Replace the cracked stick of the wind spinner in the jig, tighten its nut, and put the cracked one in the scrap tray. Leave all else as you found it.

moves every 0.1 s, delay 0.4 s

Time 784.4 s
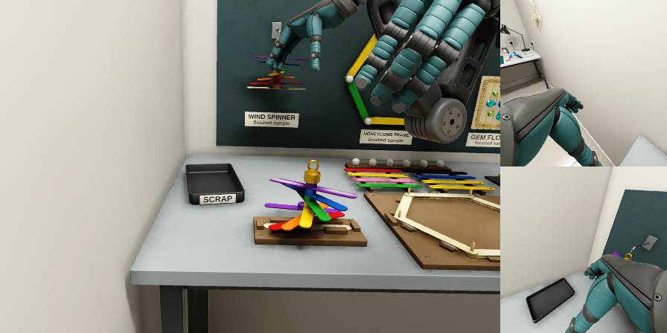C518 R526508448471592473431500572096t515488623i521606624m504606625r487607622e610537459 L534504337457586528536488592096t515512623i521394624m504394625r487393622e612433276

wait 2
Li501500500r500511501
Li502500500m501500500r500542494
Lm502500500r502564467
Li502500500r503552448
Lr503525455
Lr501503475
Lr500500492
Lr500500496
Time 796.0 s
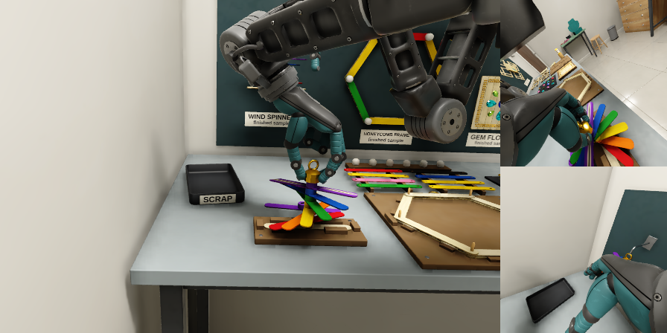C518 R526508448471592473431500572096t515488623i521606624m504606625r487607622e610537459 L530548390499600500400499503017t515468623i523436624m506436624r490457556e560481328

L501500499500444500500
L501500499500443500500e529498455
L501500500501445500500t502483494i498509497m500507497
L501500499501447500500
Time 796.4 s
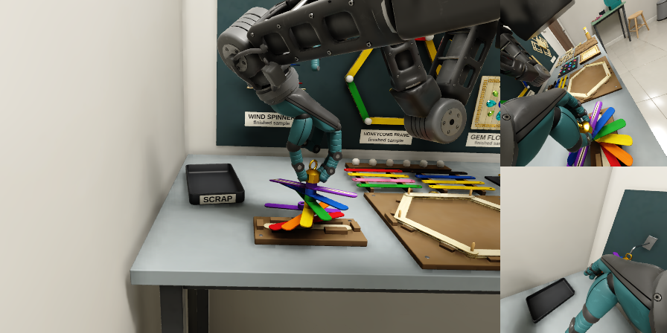C518 R526508448471592472431500572096t515488623i521606624m504606625r487607622e610537459 L530548390499600500409499458017t515468623i524437625m506436624r489457556e563482318

L501500500501452500500t502484495i499508497
L501500500500456500500
L501500501500460500500e516501486
L501500501500461500500t503482494i498509497m500508497e516513491
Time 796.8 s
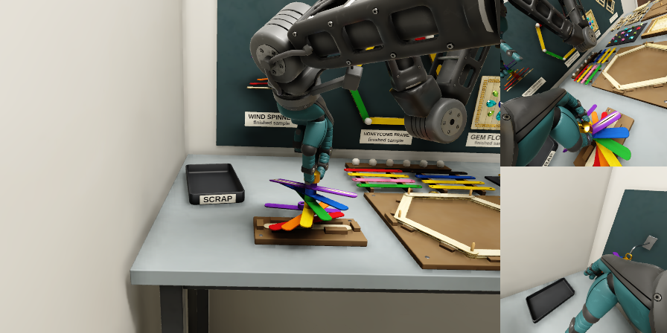C518 R526508448471592472431500572096t515488623i521606624m504606625r487607622e610537459 L530548389500600499466499406017t515468623i523436625m506436625r489457556e574482300

L501500501500460500500
L500500500500459500500
L500500501500457500500
L500499501500454501500
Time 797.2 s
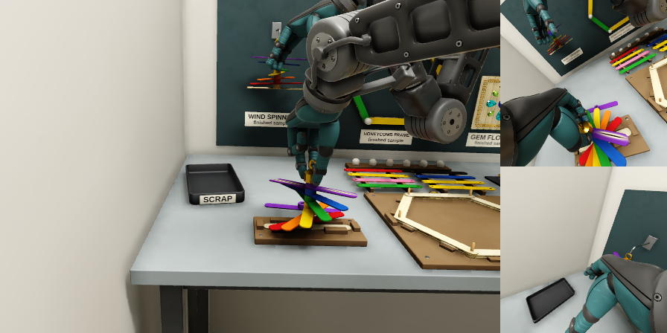C518 R526508448471592472431500572096t515488623i521606624m504606625r487607622e610537459 L531548389500600499529499404017t515469623i524437624m506436624r489457556e582480291

L499499501500450501500
L499500501500446500500e485527530
L499500501499446500500
L499499501499449500500
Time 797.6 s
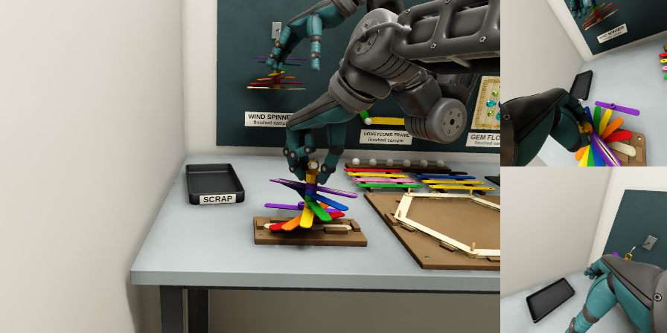C518 R526508447471592472431500572096t515488623i521606624m504606625r487607622e610537459 L531548389500600500576499435017t515468623i523436624m506436624r489457556e586487291

L500500501499459500500t501491498i499504499m500504499
L500500500499471500500t500501500i500499500m500499500e490512527
L500500499499484500500t500502500i500498500m500498500
L500500499499493500500t500504500i500496500m500496500
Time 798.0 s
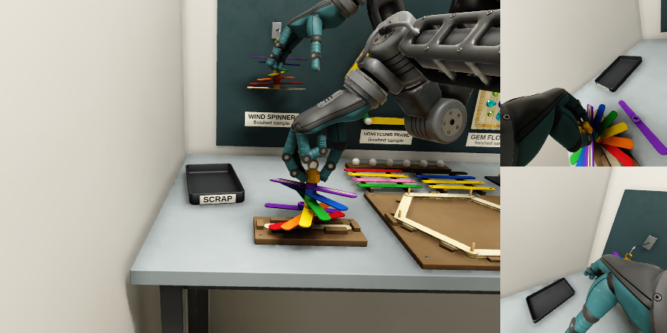C518 R526508448471592473431500572096t515488623i521606624m504606625r487607622e610537459 L531548390500600501600500501017t515468623i523436624m506436624r489457556e582498301

Lt500507500i500493500m500494500r500501503
Lt500507500i500493500m500494500r501502506
Li500496500r501503507
L500500500500503499500t500502501i500499501r500502506
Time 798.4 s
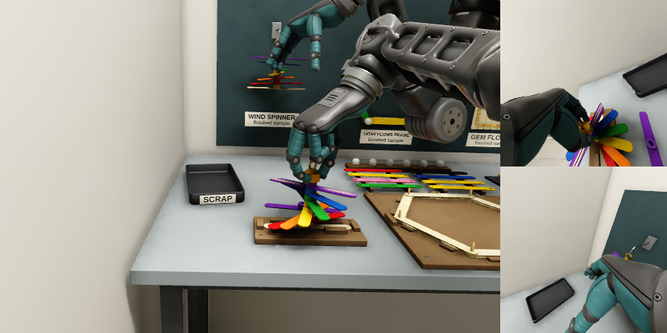C518 R526508448471592473431500572096t515488623i521606624m504606625r487607622e610537459 L531548390499600501590501544021t515471624i524435625m506435625r489457556e578504312

L500500500500509499500r500501505
L499499500500518500500
L500500500500530500500
L500500499500541500500e512478465
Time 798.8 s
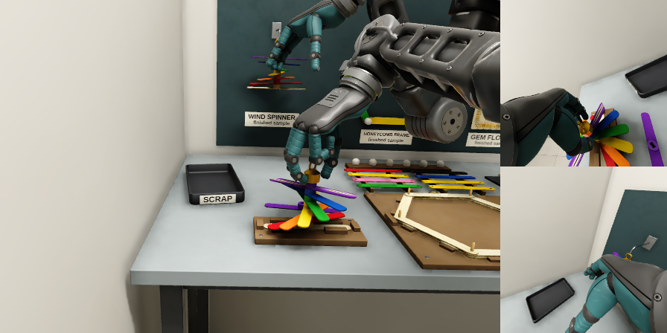C518 R526508448471592473431500572096t515488623i521606624m504606625r487607622e610537459 L531548390499600500589501545034t515477624i524428625m506429625r490459561e578504313

L500500499500549500500
L500500499501553500500
L500500499501554500500
L500500499501552500500e503464479
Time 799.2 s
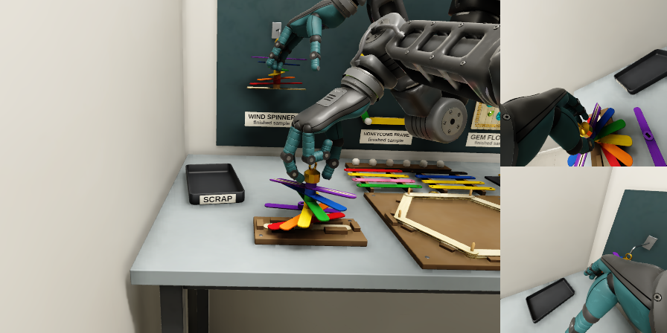C518 R526508448471592473431500572096t515488623i521606624m504606625r487607622e610537459 L531548390500600500597500522035t515478625i524428626m506428625r490460566e580501307

L499499500501547500500e491455488
L498498499501541499500e484454497
L499499499501537499500e482456503
L499500499501535500500e483469508
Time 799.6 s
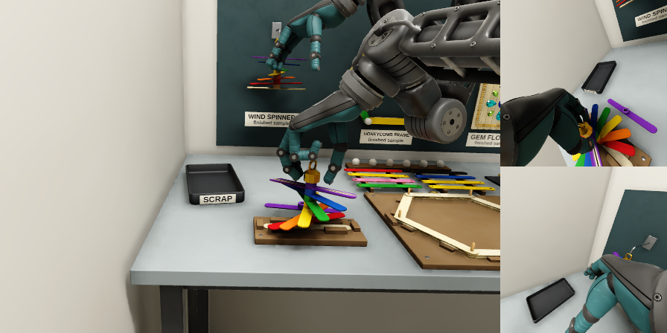C518 R526508448471592472431500572096t515488623i521606624m504606625r487607622e610537459 L531548390500600499588500453035t515478625i524428626m506428625r490460566e585491293

L498500499500533500500
L499500500500533500500
L500500501500538499500
L500500501501544500500
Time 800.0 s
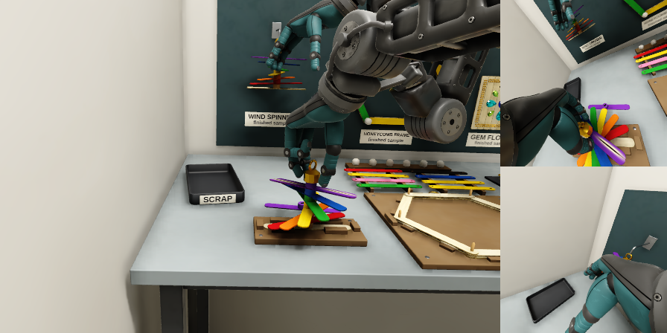C518 R526508448471592472431500572096t515488623i521606624m504606625r487607622e610537459 L531548389500600499545499411035t515478625i524428626m506428625r490460566e580474291

L499499501501549500500e479511528
L499500501500553500500
L499500501500555500500
L500501501500556500500e473501545
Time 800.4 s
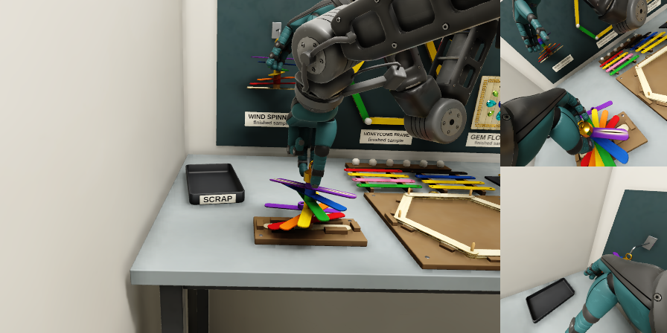C518 R526508448471592473431500572096t515488623i521606624m504606625r487607622e610537459 L530548389500600499499499400035t515478625i524428626m506428625r490460566e576473295

L500500500500555500500
L499499500499555501500
L499500500499553501500e484495540
L500501501499548501500
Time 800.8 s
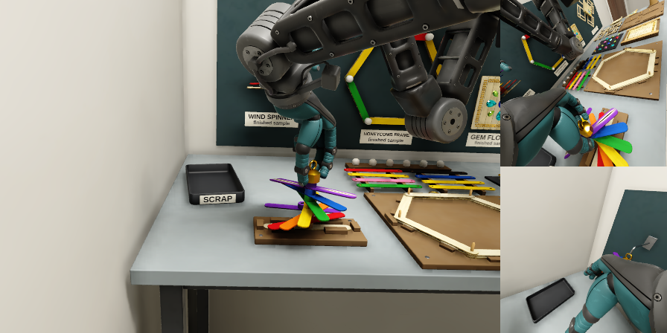C518 R526508448471592473431500572096t515488623i521606624m504606625r487607622e610537459 L530548390500600500433500426035t515478625i524428626m506428625r490460566e567477309

L499501500499539500500t500494500i500506500m500509501
L500500500499528500500e495494517
L500500499499516500500t500494500i500506500m500505500
Lt500498499i500502499m500501499
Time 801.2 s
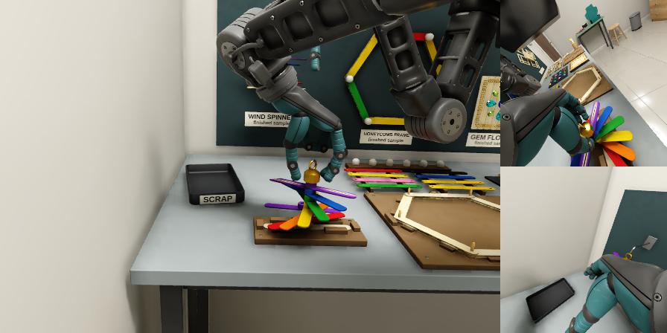C518 R526508448471592473431500572096t515488623i521606624m504606625r487607622e610537459 L530548390500600501400500493035t515478625i524428626m506428625r490460566e559476326

L499501500500500500500t501492498i500505499m500504498r500500499
L499500500500495501500t501486496i499507498m500508498r500500497
L500500500500486501500t502480493i499510497m500510496
L500500499500473500500t502480493i498510497m500510496r500500497
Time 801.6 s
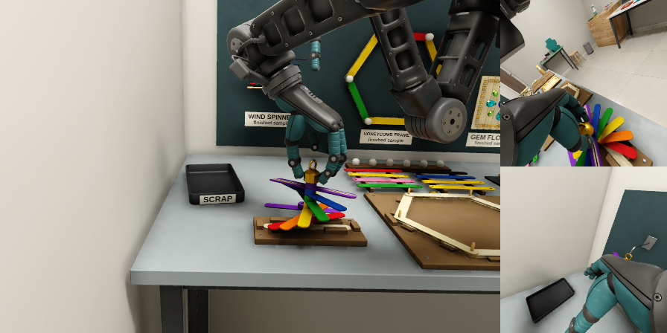C518 R526508448471592473431500572096t515488623i521606624m504606625r487607622e610537459 L530548390500600500406500535023t515473625i524434626m506435626r490460566e557474334

L500500499500461500500t503482494r500500497e507503476
L500500499500451500500t503483495
L500499499500446500500r500500497
L501500499501443500500t503482494r500499497e521502453
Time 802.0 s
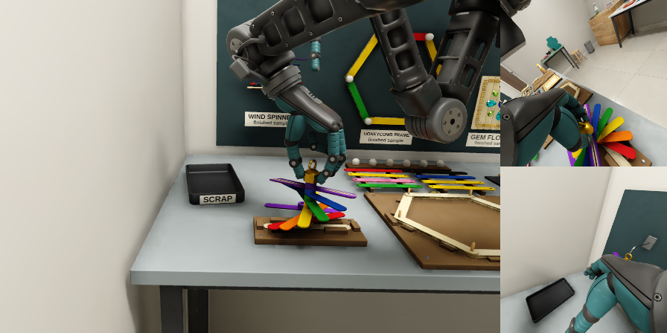C518 R526508448471592473431500572096t515488623i521606624m504606625r487607622e610537459 L530548390500600500404500528018t515469624i524436625m506437625r490460563e557474333

L501500499500443500500
L501499499500443500500
L501500500501444500500t503484495i499508498m500508497r500499498e529495457
L501500500501445501500
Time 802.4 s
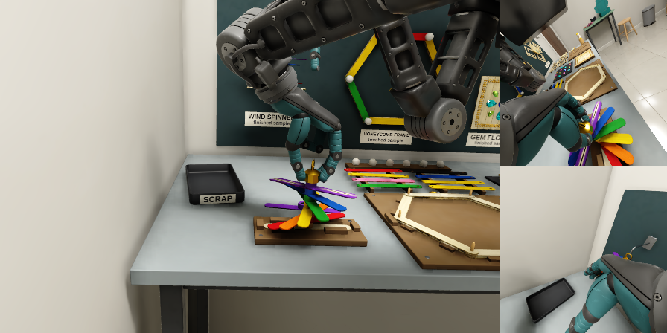C518 R526508448471592472431500572096t515488623i521606624m504606625r487607622e610537459 L530548390500600499406499465018t514469624i523436625m506437625r490460560e561477321

L501500500500450501500t503485495e520481472
L501500500500458500500t502485496m499507498r500499499
L501500500501465500500t502486496i499507498e507479489
L501500500501468500500t502487496e507489491
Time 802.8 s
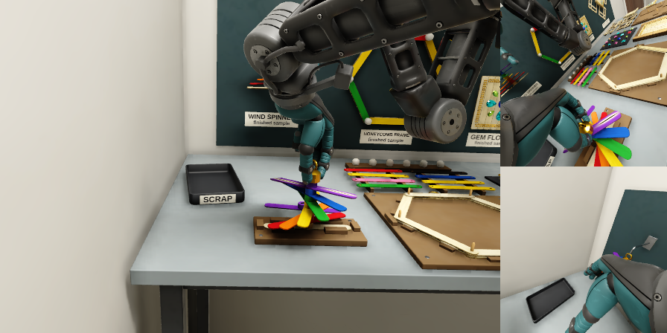C518 R526508448471592472431500572096t515488623i521606624m504606625r487607622e610537459 L530548389500600499459499409018t514469624i523436625m506437625r490459558e571476302

L501500500500468500500i499506498m500506497r500499500e510506491
L502500502500468500500t503488497m500506498e514525491
L501500502500467500500m500505498e515535494
L501500501500463500500m500506498e515543500
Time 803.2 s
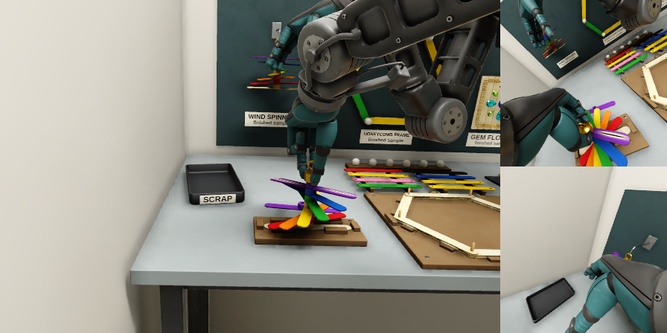C518 R526508448471592472431500572096t515488623i521606624m504606625r487607622e610537459 L530548389500600499520499402018t514469624i524436625m506437625r490458556e576468294

L500500500499454500500e510544507
L500500500499447500500
L499500501500444501500
L499500501500445501500e482528534
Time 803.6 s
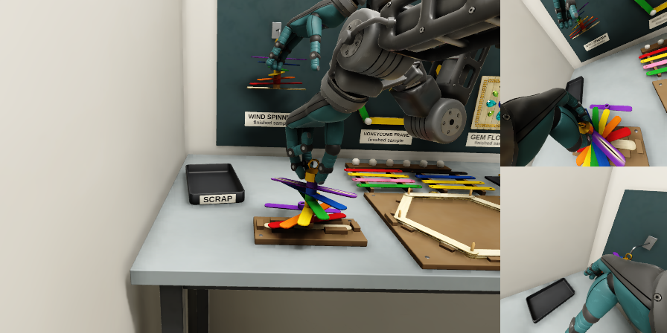C518 R526508448471592472431500572096t515488623i521606624m504606625r487607622e610537459 L531548390500600500560500420018t514469624i524436625m506437625r490457556e581475291

L500500501499448500500e478522538
L500499501499456500500t501493498i499504499m500503499e479515537
L500499500499468500500t500499500i500501500m500501500
L500500500499480500500t500502500i500498500m500498500
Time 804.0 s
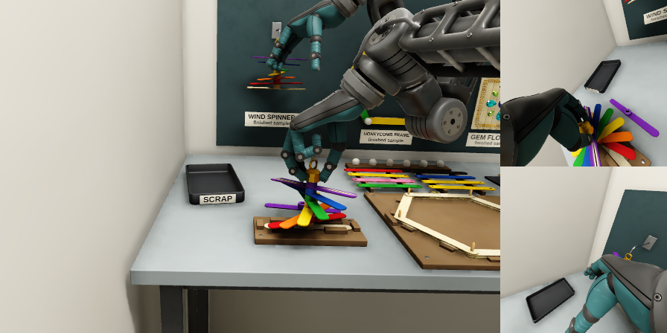C518 R526508448471592473431500572096t515488623i521606624m504606625r487607622e610537459 L531548390500600500597500477018t515470624i524436625m506438625r490457556e582491296

L501501500499491499500t500503500i500496500m500496500
L500500500t501507500i500492500m500491500r500501501
Li500493500m500492500r500501505
L500500500500500500500i500496500m500495500r500501505
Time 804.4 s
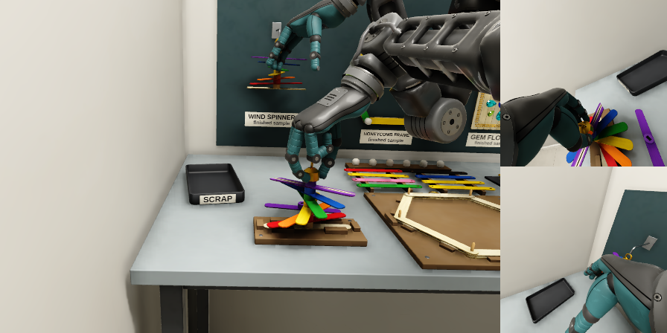C518 R526508448471592473431500572096t515488623i521606624m504606625r487607622e610537459 L531547390499600501593500537019t515470624i524436625m506437625r490457556e575498310

Lt500502500r500501505
L500500500500502500500r500501505
L500500500500509500500r500501504
L500500499500518500500r500501504
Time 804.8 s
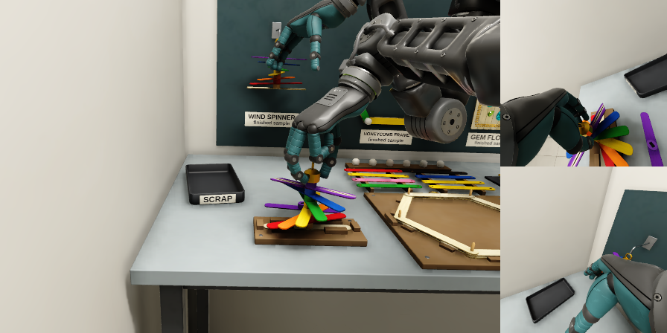C518 R526508448471592473431500572096t515488623i521606624m504606625r487607622e610537459 L531548390500600500590500545032t515476624i524429625m506429625r490457557e575499312

L501500499500530500500r500501502e509483474
L500500499500540500500
L500500499500548500500
L500500499501552500500e518474466
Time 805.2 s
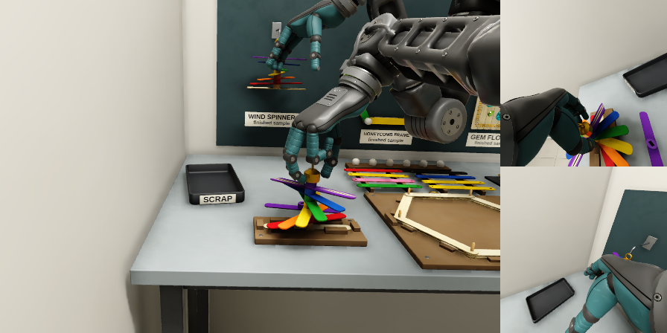C518 R526508448471592473431500572096t515488623i521606624m504606625r487607622e610537459 L531548390500600500592500540035t515478624i524428625m506428625r490459564e575499311

L500500499501552500500
L500500499501549500500
L500500500501543500500e498467490
L500499500501538499500e489459497
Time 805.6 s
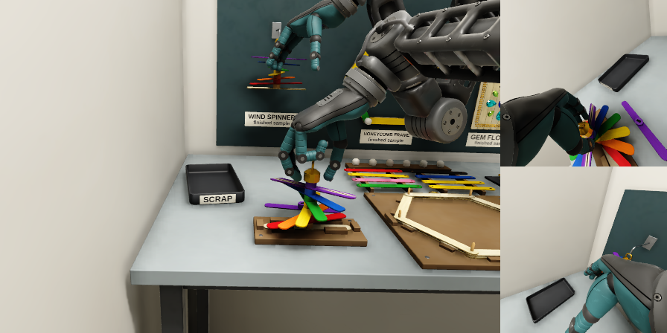C518 R526508448471592472431500572096t515488623i521606624m504606625r487607622e610537459 L531548390500600499599500489035t515478624i524428625m506428625r490460566e580491299

L498499499501534499500e485460503
L498500499500532500500
L499500499500532500500
L500500500500532500500e490499510
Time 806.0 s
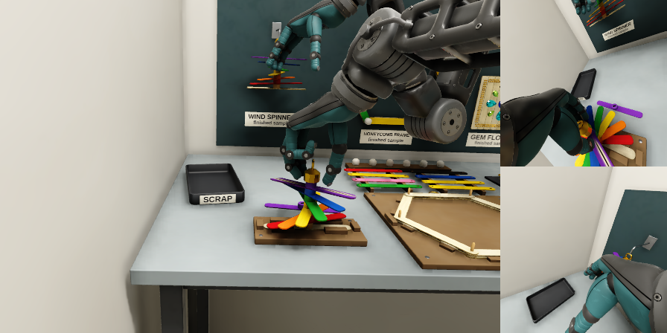C518 R526508448471592472431500572096t515488623i521606624m504606625r487607622e610537459 L531548390500600499570500429035t515478624i524428625m506428625r490460566e583480290

L499499500501534500500
L499500501501539500500e487511516
L500500501500544499500
L500499502500549500500
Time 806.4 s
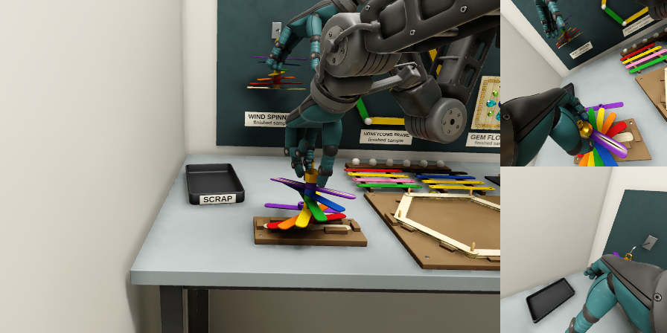C518 R526508448471592473431500572096t515488623i521606624m504606625r487607622e610537459 L531548389500600499531499405035t515478624i524428625m506428625r490460566e578469292

L500500501501552500500e475509536
L500500501501554500500
L499500500500555500500e474501545
L499500500499555500500
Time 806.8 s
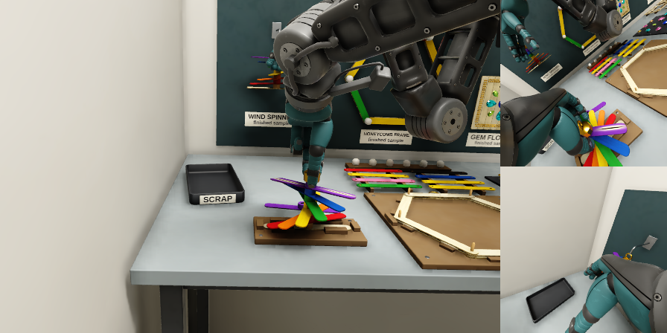C518 R526508447471592473431500572096t515488623i521606624m504606625r487607622e611537459 L530548389500600499478499402035t515478624i524428625m506428625r490460566e573473299

L500500500499555501500e479494545
L500500500500551501500
L499500500500546501500t500497500i499503500m500504500
L499501500499535500500t500495500i499510500m500505500
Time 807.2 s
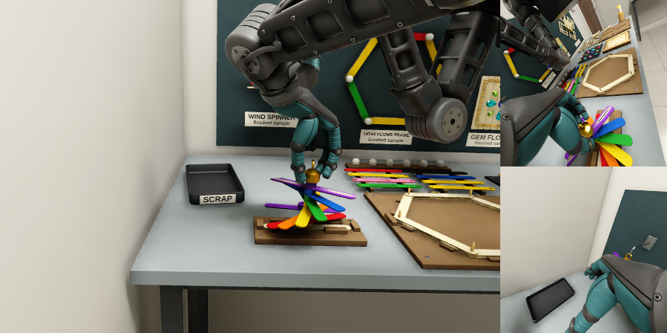C518 R526508448471592473431500572096t515488623i521606624m504606625r487607622e610537459 L530548390500600501417501444035t515478624i524428625m506428625r490460566e563476314

L500500500499524500500i500504500m500505500e495494516
L500500500499512500500t500496500i500505500m500505500
L500500499t500496500i500503500m500505500
L500501500500498501500t500496500
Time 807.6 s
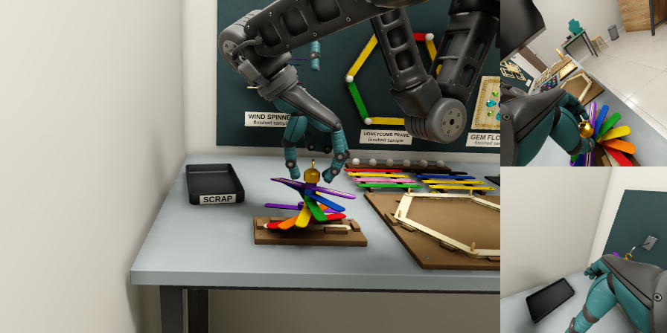C518 R526508448471592473431500572096t515488623i521606624m504606625r487607622e610537459 L530547390500600501401500512034t515478624i524428625m506429625r490460566e558474330

L500500500500493500500t500498499i500501499m500501499
L500500500500483500500t501490497i499504498m500504497r500500498
L500501500500471500500t502482494i499508497m500508496r500500497
L500500499500458500500t503478492i498510497m500511496e510504470
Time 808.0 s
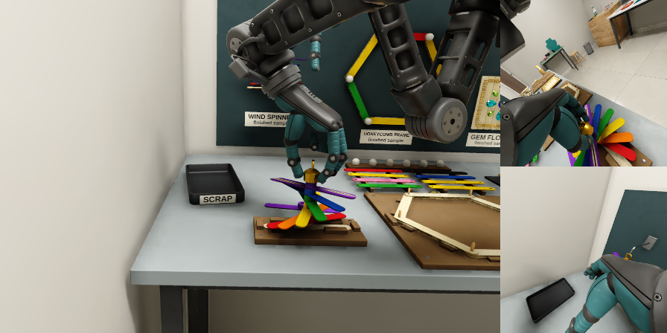C518 R526508448471592473431500572096t515488623i521606624m504606625r487607622e611537459 L530547390500600500406500534023t515472624i524435625m506435625r490460566e556473334

L500500498500449500500t503474490i498513496m500513495r500500497
L500500499500445500500r500500497e518502456
L501500499500443500500m499513495
L501500499500443500500t504477491i498511496m499512495r500500497e525499454
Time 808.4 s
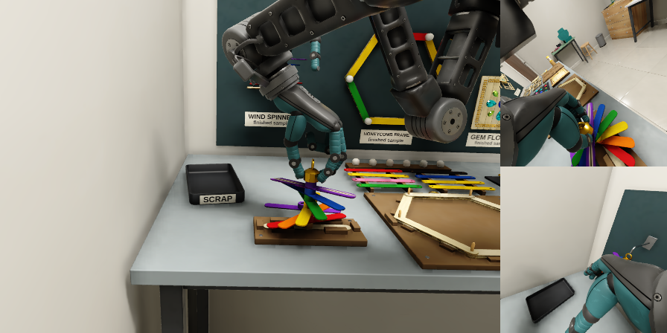C518 R526508448471592473431500572096t515488623i521606624m504606625r487607622e610537459 L530548390500600500401500512018t515470624i524437624m506436624r490460564e557474331

L501500499500443500500t504479493i498510497m499511496
L500500500500444501500t504481494i498509497m500510496r500499497e527490460
L501500500500446501500t504483495i499508498m500509497e523483467
L501500500500453501500t503484495m500508497r500499498e516475476
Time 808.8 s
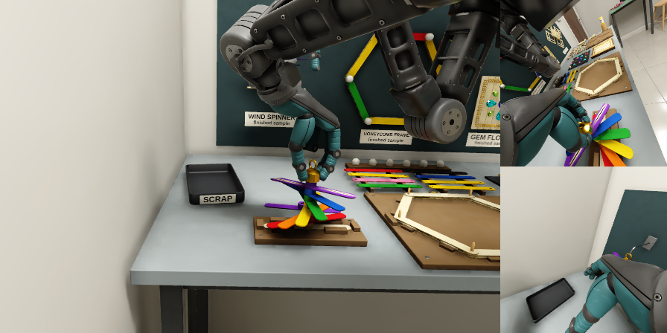C518 R526508448471592472431500572096t515488623i521606624m504606625r487607622e610537459 L530548390500600499419500441017t514469623i524437625m506437625r490460561e563475314

L501500500501462500500t503485495i499507498r500499498
L501500500501467500500t502486496m500507498
L501500500500469500500t502487496r500499499e506492493
L502500500500469500500r500499500e510508491
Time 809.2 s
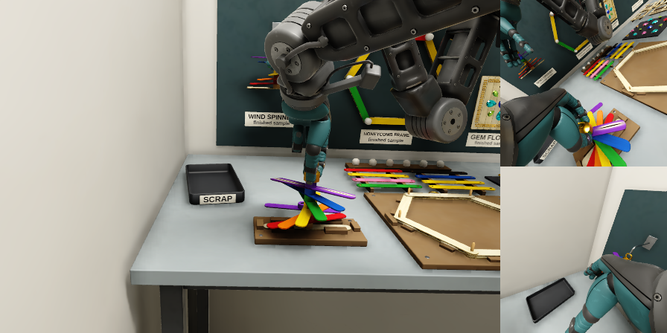C518 R526508448471592472431500572096t515488623i521606624m504606625r487607622e611537459 L530548389500600499485499401017t515469624i523437625m506437624r490459558e573471298

L501501501500469499500e513526491
L500500501500468500500i499506498e514536494
L500501501500463500500e514545499
L500500500500454500500
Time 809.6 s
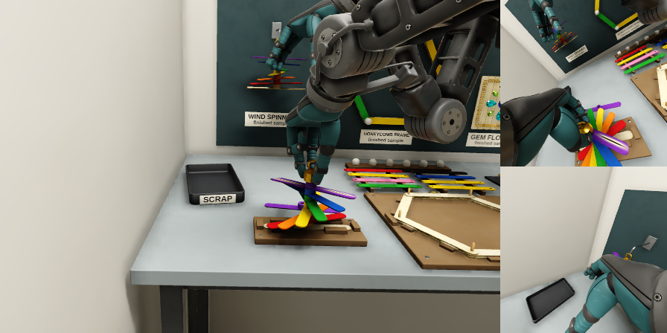C518 R526508448471592472431500572096t515488623i521606624m504606625r487607622e610537459 L530548389500600499534500406018t515470624i524437625m506437625r490458556e576465293

L500500500500447500500t503488496m500506497
L500500501499444500500t503487496
L499500501499445500500i499507498m500507497
L500500501499449500500t502484495i498508498e479523539
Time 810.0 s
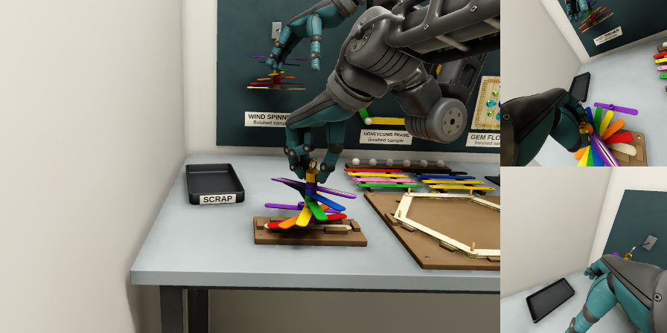C518 R526508448471592472431500572096t515488623i521606624m504606625r487607622e610537459 L531548390500600500572500431018t515469624i524437625m506437625r490457556e581478291

L500500500499457500500t501491498i499504499m500504499e480514535
L500500500499469500500t500499500i500501500m500501500
L500500500499482500500t500502500i500498500m500498500
L500500500499492499500t501504500i500496500m500496500
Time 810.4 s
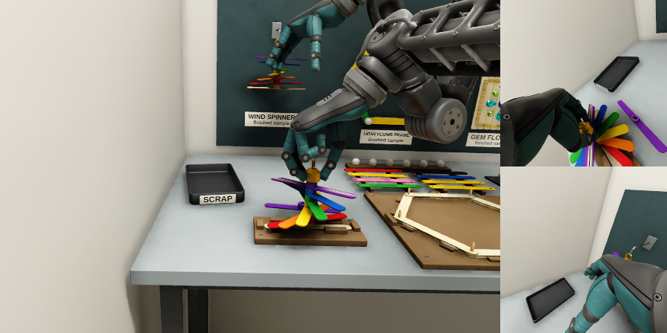C518 R526508448471592473431500572096t515488623i521606624m504606625r487607622e610537459 L531548390500600501600500498018t516470624i524437625m506437624r490457556e578491300

Lt501506500i500492500m500493500r500501502
Lt500506500i500493500m500493500r500501505
Lr500503506
L500500500500501500500r500502506
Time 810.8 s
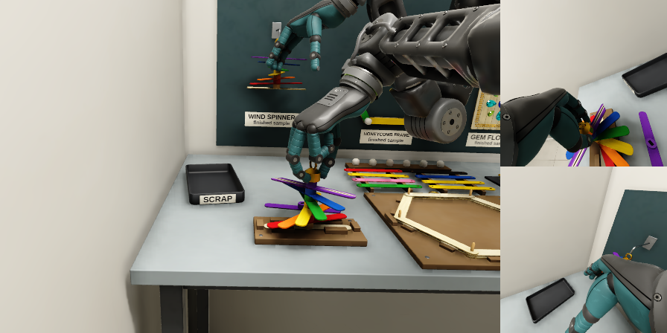C518 R526508448471592473431500572096t515488623i521606624m504606625r487607622e610537459 L531547390499600501590500543020t515471624i524436625m506436625r490457556e573496311

L500500500500507500500r500501505
L500500499500516500500
L501500499500528500500r500500502
L500500499500539500500e513479468
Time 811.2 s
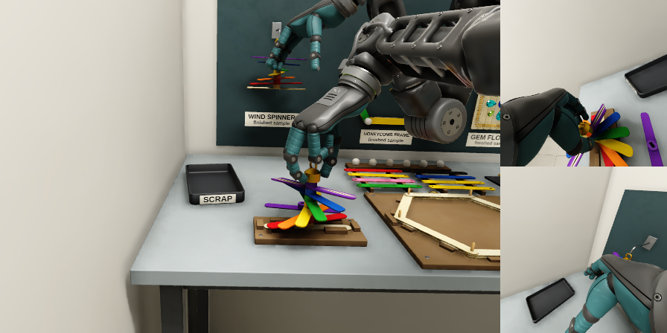C518 R526508448471592473431500572096t515488623i521606624m504606625r487607622e610537459 L531547390500600500589500545034t515477624i524429625m506429625r490459560e573496312

L500500499500547500500r500500501
L500500499501551500500
L501500499501552500500e517474471
L500500500501550500500
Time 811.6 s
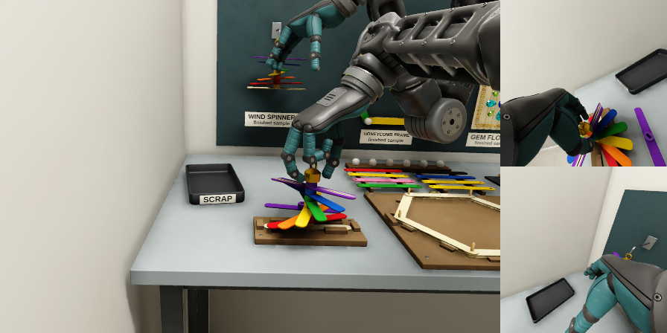C518 R526508448471592472431500572096t515488623i521606624m504606625r487607622e610537459 L531548390500600500597500525035t515478624i524428625m506428625r490460565e575494307

L499499500501544500500e502471488
L499499500501538500500
L499499499501535500500
L499501499500534499500
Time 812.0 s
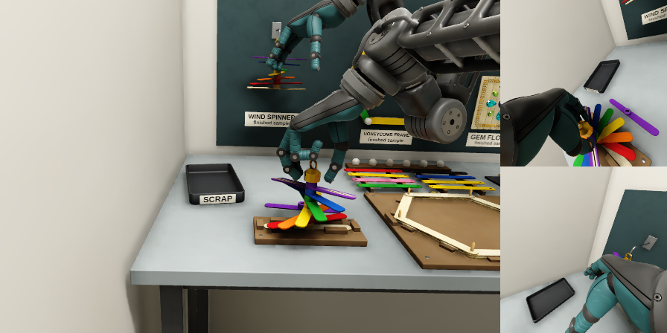C518 R526508448471592472431500572096t515488623i521606624m504606625r487607622e610537459 L531548389500600499591499458035t515478624i524428625m506428625r490460566e581484293

L498500500500534500500
L499500500500534500500
L500500500501536500500e488501512
L501500500501541499500
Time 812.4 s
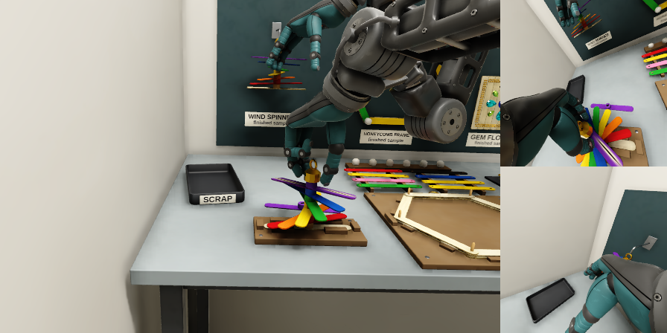C518 R526508448471592472431500572096t515488623i521606624m504606625r487607622e610537459 L531548389500600499553500415035t515478624i524428625m506428625r490460566e581474290

L499499501500545500500
L500500502500549500500
L500500501500552500500e474507537
L500500501500555500500
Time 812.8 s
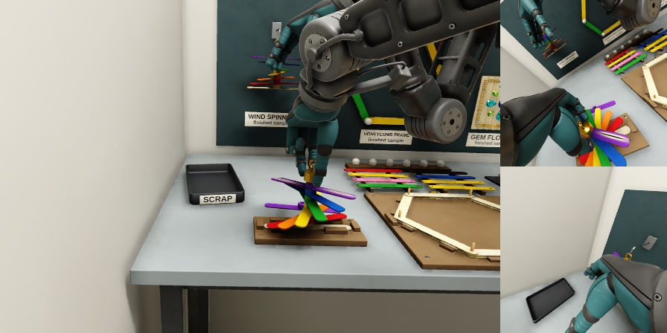C518 R526508448471592473431500572096t515488623i521606624m504606625r487607622e610537459 L530548389500600499508499400035t515478624i524428625m506428625r490460566e577472294

L499499500500555500500e474498544
L499500501500555500500
L499500500500554500500
L500501500499550500500e484495540
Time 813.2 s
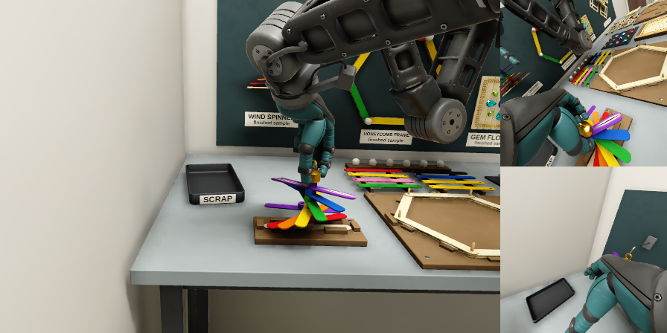C518 R526508448471592473431500572096t515488623i521606624m504606625r487607622e610537459 L531548389500600500444500417035t515478624i524428625m506428625r490460566e569477306

L500500500499545501500t500496500i500504500m500504500
L499500500499534501500t500498500i500501500m500501500
L500501500499523500500t501485497i499507499m500507498r500500498
L500501499499511500500t500497500i500504500m500504500r499500500
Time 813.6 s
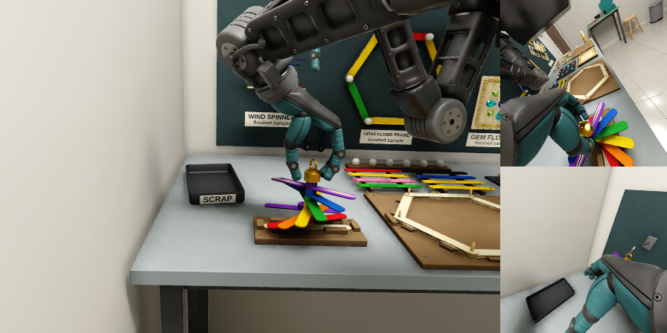C518 R526508448471592473431500572096t515488623i521606624m504606625r487607622e610537459 L530547390500600501402500480035t515478624i524428625m506428625r490460566e560477323

Lt500498501r500500501
L500500500500498501500t499507502i500497501m500502502r500500501
L500500500500493501500t501490498i499504499m500504499r500500499
L500500500500481500500t503473490i498513496m499511495r500500497e503499489
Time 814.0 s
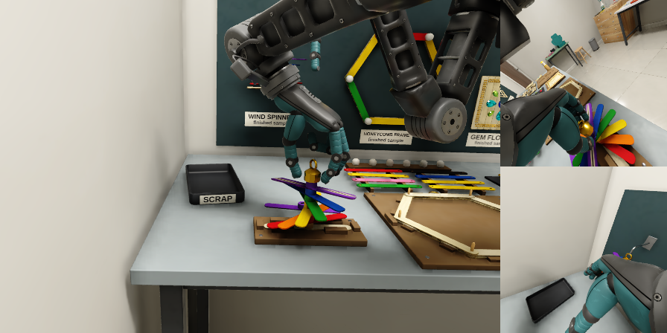C518 R526508448471592473431500572096t515488623i521606624m504606625r487607622e610537459 L530547390500600500404500529028t515474624i524431625m506431624r490460566e557475333

L499500499500469500500t505461481i498520493m499517491r500500497
L499500499500457500500t503472487i498515495m499513494r500500497
L500500499500449500500t502479492i498513496m500512496r500500497e515506462
L501500499500445500500i498514496r500500497
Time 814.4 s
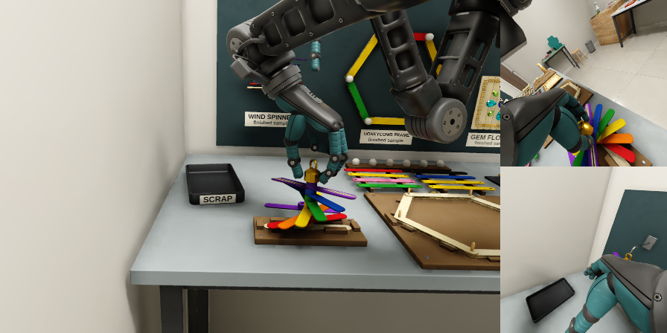C518 R526508448471592473431500572096t515488623i521606624m504606625r487607622e610537459 L530547390500600500404500529024t515473624i523433625m506435625r490460566e557475333

L501500499500444500500t503477492r500500497e523501453
L501500499501443500500t503476491i498514496m500512495r500499497
L501500499501443501500t504478492i498511497m500510496r500499497e528495455
L501500500500445501500t504482493i498509497m500508496
